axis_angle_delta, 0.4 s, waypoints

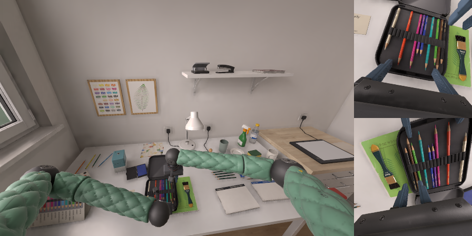R 681 112 100, 6 2 -100, -24 97 1, 26. L 544 157 51, 54 14 -83, 26 -97 0, 104. Base. Camera 153 15 790, 89 13 -43, 14 -99 0

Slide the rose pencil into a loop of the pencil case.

right position: 0.2 -11.5 -0.4; rotation: -0.34 0.58 -0.74 1.4
left position: 0.1 0.1 -0.9; rotation: -0.19 0.88 -0.44 0.6
base: 0.0 0.0 0.0
